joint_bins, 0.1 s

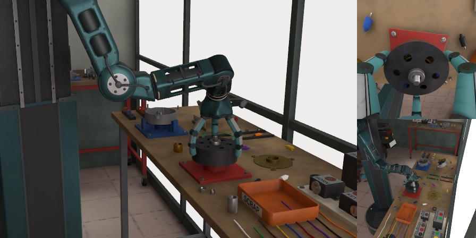R joints -61 15 87 38 -89 110, 222 387 74, 0 0 -100, 69 -72 0, 124, tips 0 -70 153, 61 35 153, -61 35 153. Torso joints 811. Base. Camera 1032 -524 480, -70 66 -26, 68 73 2

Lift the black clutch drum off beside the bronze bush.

128 129 140 128 118 136 188 128 128 128 128 128 128 128 128 128 128 128 128 128
